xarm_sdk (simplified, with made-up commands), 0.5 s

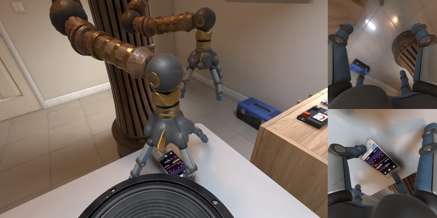R 831 -234 22, 0 0 -100, -100 -5 0, 114, tips 0 -70 178, 133 0 168, 0 63 178, -133 0 167. L 580 88 60, 0 0 -100, 0 -100 0, 195, tips 0 110 179, 110 0 179, 0 -110 179, -110 0 179. Camera 1152 -404 460, -74 37 -56, 50 86 -8
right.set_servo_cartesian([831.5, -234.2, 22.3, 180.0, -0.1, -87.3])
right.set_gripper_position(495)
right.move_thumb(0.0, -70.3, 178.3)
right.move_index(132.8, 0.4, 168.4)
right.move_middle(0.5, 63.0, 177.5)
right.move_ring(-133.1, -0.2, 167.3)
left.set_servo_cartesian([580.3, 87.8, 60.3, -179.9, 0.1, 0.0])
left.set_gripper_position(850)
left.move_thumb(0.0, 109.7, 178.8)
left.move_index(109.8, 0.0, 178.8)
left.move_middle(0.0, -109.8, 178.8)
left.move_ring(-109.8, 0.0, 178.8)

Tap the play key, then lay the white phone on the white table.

right.set_servo_cartesian([830.8, -234.2, 20.0, 179.9, -0.1, -87.3])
right.set_gripper_position(430)
right.move_thumb(0.0, -41.3, 172.4)
right.move_index(126.2, 0.4, 172.4)
right.move_middle(0.5, 20.0, 163.5)
right.move_ring(-116.7, -0.2, 175.8)
left.set_servo_cartesian([592.7, 69.3, 70.6, -181.1, -2.9, -5.1])
